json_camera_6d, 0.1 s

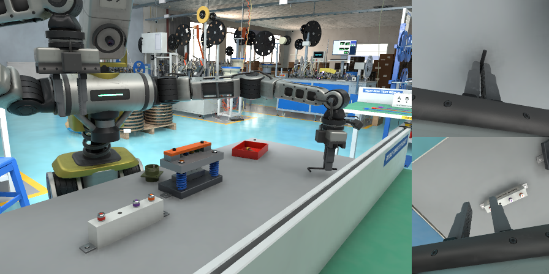R -272 -56 636, -1 97 24, 83 -12 54, 30. L 382 91 978, -3 97 24, -3 24 -97, 5. Base. Camera 1143, 2 -97 -24
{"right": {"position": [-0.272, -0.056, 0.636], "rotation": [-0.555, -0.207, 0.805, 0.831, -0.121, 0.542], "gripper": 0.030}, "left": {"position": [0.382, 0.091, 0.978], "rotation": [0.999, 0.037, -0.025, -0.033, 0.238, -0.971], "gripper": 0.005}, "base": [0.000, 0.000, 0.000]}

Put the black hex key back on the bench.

{"right": {"position": [-0.272, -0.055, 0.636], "rotation": [-0.556, -0.208, 0.805, 0.831, -0.119, 0.544], "gripper": 0.030}, "left": {"position": [0.383, 0.106, 0.982], "rotation": [0.999, 0.029, -0.027, -0.033, 0.239, -0.971], "gripper": 0.000}, "base": [0.000, 0.000, 0.000]}
